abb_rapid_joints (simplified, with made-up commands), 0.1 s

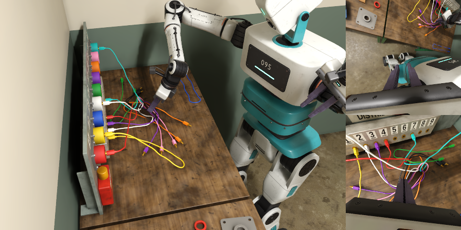R joints 108 53 -123 123 63 -81 120, 457 -315 74, 33 -34 -88, -72 -70 0, 2. L joints 134 86 -69 138 154 -101 77, 165 221 339, 3 -41 -91, 4 -91 41, 28. Torso joints 384. Base. Camera 896 660 953, -37 -66 -65, -87 49 0
T_ROB_R: MoveAbsJ [108.2,52.7,-123.2,123.2,62.9,-81.5,120.2], v10, fine, tool0;
T_ROB_R: g_MoveTo 2.4;
T_ROB_L: MoveAbsJ [133.9,86.2,-69.3,138.1,153.9,-101.0,77.0], v10, fine, tool0;
T_ROB_L: g_MoveTo 28.4;
Set_torso [384.1];
Set_base [0.0,0.0,0.0];

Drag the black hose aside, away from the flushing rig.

T_ROB_R: MoveAbsJ [111.5,54.3,-119.8,125.7,70.6,-81.9,114.0], v200, fine, tool0;
T_ROB_R: g_MoveTo 0.4;
T_ROB_L: MoveAbsJ [133.9,86.2,-69.3,138.1,153.9,-101.0,76.9], v10, fine, tool0;
T_ROB_L: g_MoveTo 28.7;
